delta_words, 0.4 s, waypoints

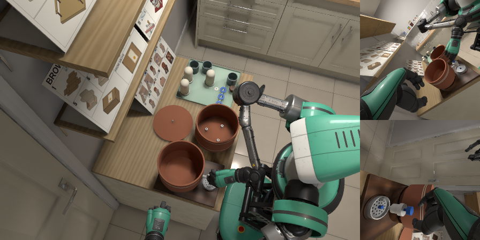R 146 1376 391, -40 73 55, -85 -7 -53, 20, tips 15 23 124, 15 72 125, 6 43 70, -10 41 61, -22 40 55. L -69 1168 180, -10 95 29, -25 26 -93, 24, tips 15 -27 124, 24 -66 126, 7 -66 125, -10 -41 66, -22 -39 60. Base. Camera 1556, 0 90 43, 100 0 0

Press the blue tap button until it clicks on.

R up 10 away 1 tipnear 12 cw 11 tipleft 3 open 1t500501500m500500504r500498503l500500503 L right 0 open 1t500500500i500500500m500499500r500500499l500500500 B500500500
